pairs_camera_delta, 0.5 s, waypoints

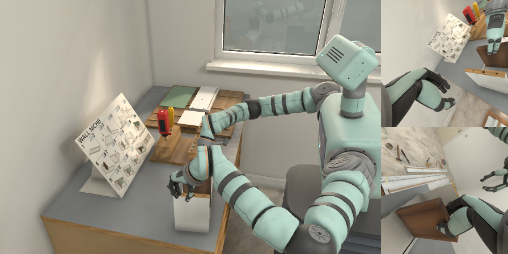R 25 185 1150, -32 81 50, -8 50 -86, 11, tips 11 28 103, 19 52 105, 6 51 105. L -23 199 911, 2 85 53, 82 29 -49, 20, tips 12 -23 104, 20 -55 105, 6 -56 106. Base. Camera 912, -2 -85 -52

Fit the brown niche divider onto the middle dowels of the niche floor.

R: position x=+0 y=-1 z=+0 rotation rx=+0.5 ry=+0.1 rz=-0.5 grip=+5 thumb thumb_x=+0 thumb_y=-3 thumb_z=+0 index index_x=+0 index_y=+3 index_z=+0 middle middle_x=+0 middle_y=+3 middle_z=+0 | L: position x=-2 y=+0 z=+1 grip=+1 thumb thumb_x=+0 thumb_y=+0 thumb_z=+0 index index_x=+0 index_y=+0 index_z=+0 middle middle_x=+0 middle_y=+0 middle_z=+0 | base forward=+0 left=+0 turn_left=+0.0
